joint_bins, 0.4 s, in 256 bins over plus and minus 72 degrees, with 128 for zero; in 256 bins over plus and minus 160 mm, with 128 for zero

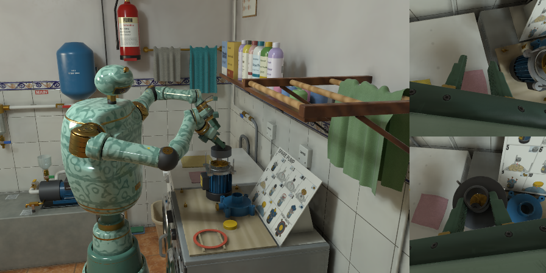R joints 81 -5 -69 89 72 -93 -110, 495 186 289, 51 49 -71, 70 -72 1, 39. L joints 54 103 -43 123 103 -65 -137, 432 457 299, 61 -2 -79, -5 -100 -1, 37. Torso joints 373. Base. Camera 767 -1378 797, -21 94 -28, 98 21 0

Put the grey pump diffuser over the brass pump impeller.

125 126 125 127 125 130 129 67 128 128 128 128 128 128 128 85 128 128 128 128
